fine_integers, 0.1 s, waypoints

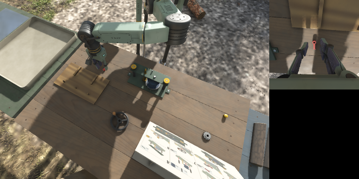R 628 -213 868, 0 0 -100, -12 -99 0, 38. Base. Camera 989 116 1496, -39 -14 -91, -29 96 -2
62797,-21332,86758,31334,-1932,18,3795,0,0,0

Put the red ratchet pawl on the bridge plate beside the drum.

62785,-21327,86793,31346,-2094,9,3795,-44,2,1
